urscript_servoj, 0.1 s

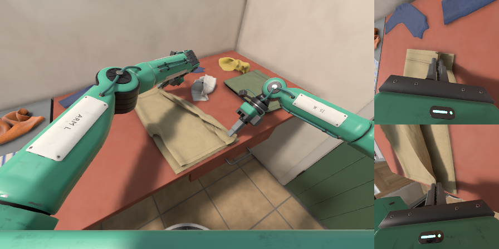R joints 63 53 -66 106 -62 81 -162, 492 -171 857, -35 61 -71, 35 -62 -70, 2. L joints 90 -7 -112 30 68 -101 56, 800 137 861, 11 72 -69, 39 -67 -63, 4. Torso joints 522. Base. Head 0 48. Camera 135 -2 1311, 67 0 -75, 0 -100 0
servoj([1.1058, 0.9281, -1.1562, 1.8418, -1.0867, 1.4209, -2.8344]) # right
rq_move(249) # right
servoj([1.5664, -0.1202, -1.9542, 0.5276, 1.1802, -1.7562, 0.9765]) # left
rq_move(245) # left
set_torso([0.522])
set_base([0.000, 0.000, 0.0000])
set_head([-0.0014, 0.8387])

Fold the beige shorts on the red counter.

servoj([1.0988, 0.9325, -1.1556, 1.8310, -1.0864, 1.4252, -2.8507]) # right
rq_move(255) # right
servoj([1.5486, -0.1539, -1.9578, 0.4609, 1.1733, -1.7423, 0.9496]) # left
rq_move(250) # left
set_base([0.000, 0.000, -0.0004])
set_head([-0.0027, 0.8387])
